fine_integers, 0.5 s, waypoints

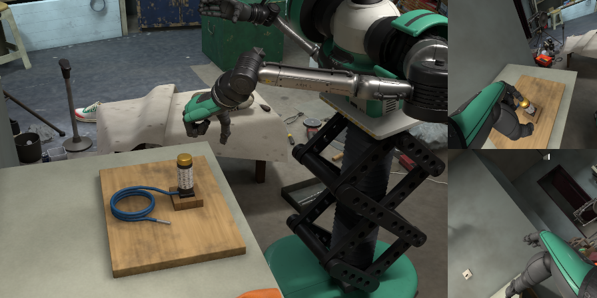R 267 -433 1093, 77 63 0, 59 -72 36, 96, tips 15 -12 123, 21 106 124, 4 106 125, -13 107 122, -28 104 102. L 539 137 1010, -15 -15 -98, -67 74 -1, 34, tips 15 -13 124, 15 -80 126, 7 -43 74, -10 -40 66, -22 -39 59. Base. Camera 920 1068 1583, -35 -78 -52, -91 41 0
26652,-43322,109280,-17969,-10416,-20427,9600,1493,-1202,12307,2112,10563,12425,394,10632,12533,-1255,10667,12163,-2814,10435,10223,53939,13744,101013,10591,-27424,1223,3362,1500,-1318,12408,1532,-8036,12558,668,-4323,7366,-968,-3994,6577,-2172,-3940,5924,0,0,0

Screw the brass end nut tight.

26656,-43305,109371,-17971,-10409,-20428,9600,1492,-1200,12307,2112,10562,12425,393,10631,12533,-1256,10666,12164,-2815,10434,10224,49659,17404,102413,14202,-24593,2449,3369,1508,-1397,12408,1535,-8055,12559,669,-4324,7377,-969,-3998,6561,-2116,-3905,5885,4,-21,0
